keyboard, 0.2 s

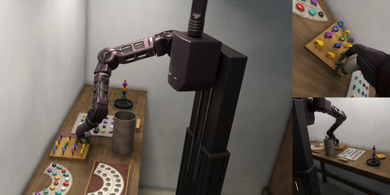R -204 845 1324, 18 96 23, -98 17 8, 8, tips 13 24 105, 13 54 105, 5 36 62, -8 34 55, -18 32 50. Base. Camera 1740, 4 41 91, 100 -10 0

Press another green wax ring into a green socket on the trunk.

> x7 thumb 0 2 0 index 1 -2 0
